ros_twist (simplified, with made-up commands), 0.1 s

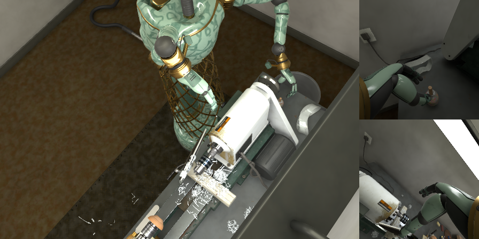R 385 -270 1396, 0 0 -100, 100 0 0, 81, tips 13 -10 103, 18 89 104, 3 90 105. L 442 150 885, 10 -52 -85, -98 -18 0, 36, tips 13 -15 104, 18 -63 105, 4 -64 105. Camera 756 -564 2282, -38 20 -90, 71 69 -14

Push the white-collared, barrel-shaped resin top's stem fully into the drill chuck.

right_twist: {linear: {x: 0.000, y: 0.000, z: 0.000}, angular: {x: 0.00, y: 0.00, z: 0.00}}
right_gripper: {position: 0.081}
right_thumb: {thumb_x: 0.000, thumb_y: 0.000, thumb_z: 0.000}
right_index: {index_x: 0.000, index_y: 0.000, index_z: 0.000}
right_middle: {middle_x: 0.000, middle_y: 0.000, middle_z: 0.000}
left_twist: {linear: {x: 0.011, y: -0.051, z: -0.078}, angular: {x: 0.00, y: 0.00, z: 0.00}}
left_gripper: {position: 0.029}
left_thumb: {thumb_x: 0.003, thumb_y: -0.011, thumb_z: 0.000}
left_index: {index_x: 0.000, index_y: 0.023, index_z: 0.000}
left_middle: {middle_x: 0.000, middle_y: 0.026, middle_z: 0.000}
